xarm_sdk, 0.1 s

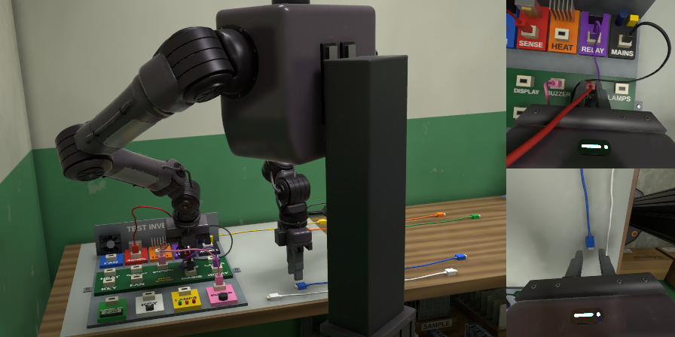R 175 -140 886, 0 0 -100, -86 51 0, 30. L 471 -53 894, 39 -27 -88, -58 -82 0, 17. Base. Camera -613 840 1442, 66 -71 -23, -74 -67 -5
right.set_servo_cartesian([174.7, -139.6, 885.9, -179.9, 0.0, -120.4])
right.set_gripper_position(230)
left.set_servo_cartesian([471.2, -53.1, 893.7, -179.9, -28.3, -35.2])
left.set_gripper_position(129)
base.move(0.0, 0.0, 0.0)

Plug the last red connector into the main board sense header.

right.set_servo_cartesian([173.7, -138.4, 860.4, -179.9, 0.1, -120.1])
left.set_servo_cartesian([471.2, -52.9, 893.9, -179.9, -28.2, -35.2])
left.set_gripper_position(214)
